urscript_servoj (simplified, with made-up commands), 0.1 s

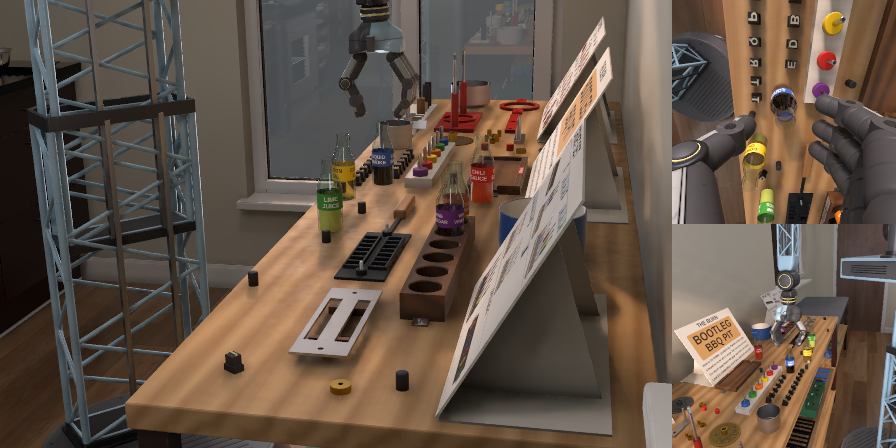R joints -67 51 -1 126 27 0 -4, 263 448 169, 3 3 -100, 73 69 5, 64, tips 0 -44 176, 30 42 178, 0 43 178, -30 43 178. Torso joints 862. Base. Camera 1930 -724 546, -81 51 -30, 54 84 -3
servoj([-1.1725, 0.8869, -0.0219, 2.2067, 0.4704, 0.0052, -0.0678])
rq_move(148)
set_thumb([0.000, -0.044, 0.176])
set_index([0.030, 0.042, 0.178])
set_middle([0.000, 0.043, 0.178])
set_ring([-0.030, 0.043, 0.178])
set_torso([0.862])
set_base([0.000, 0.000, 0.0000])

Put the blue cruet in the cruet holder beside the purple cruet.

servoj([-1.1406, 0.9462, -0.0003, 2.1778, 0.4595, -0.0285, -0.0755])
